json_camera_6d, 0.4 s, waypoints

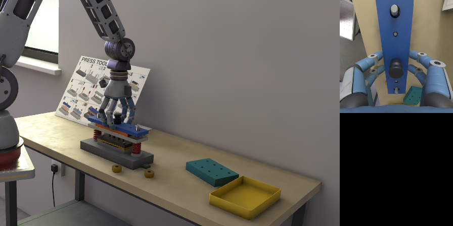R -179 33 1380, -7 97 24, 62 -15 77, 54, tips 19 -36 146, 18 35 146, -18 34 146, -18 -36 146. Camera 1308, 8 -97 -25
{"arm": {"position": [-0.179, 0.033, 1.380], "rotation": [-0.784, -0.199, 0.588, 0.618, -0.151, 0.772], "gripper": 0.054, "thumb": [0.019, -0.036, 0.146], "index": [0.018, 0.035, 0.146], "middle": [-0.018, 0.034, 0.146], "ring": [-0.018, -0.036, 0.146]}}

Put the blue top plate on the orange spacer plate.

{"arm": {"position": [-0.178, 0.022, 1.377], "rotation": [-0.783, -0.200, 0.589, 0.618, -0.150, 0.771], "gripper": 0.062, "thumb": [0.019, -0.039, 0.146], "index": [0.018, 0.039, 0.146], "middle": [-0.018, 0.038, 0.146], "ring": [-0.018, -0.039, 0.146]}}
